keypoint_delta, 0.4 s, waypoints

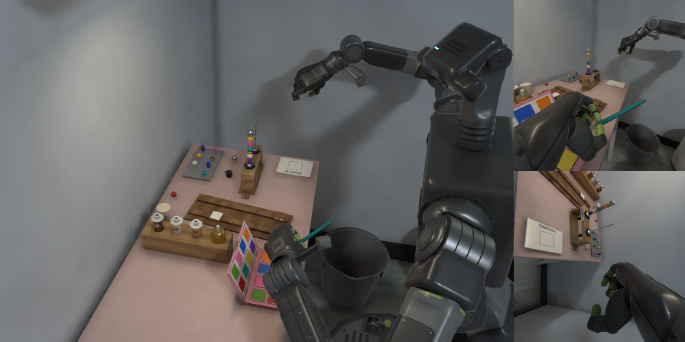R 170 652 1269, -26 87 42, -85 0 -53, 23, tips 16 21 106, 17 73 107, 6 44 74, -10 40 66, -22 39 60. L 129 768 727, 49 69 53, 51 26 -82, 0, tips 18 -37 106, 20 -55 108, 7 -45 62, -10 -43 56, -22 -42 51. Base. Camera 824, 2 60 80, 100 -3 0

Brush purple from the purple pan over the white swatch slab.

R500500500503500502496500498t500500500i500501500m500500500r500500500l501499500 L501507500500500501500500501t500494497i501508495m500500500r500500500l500500500 B500500500
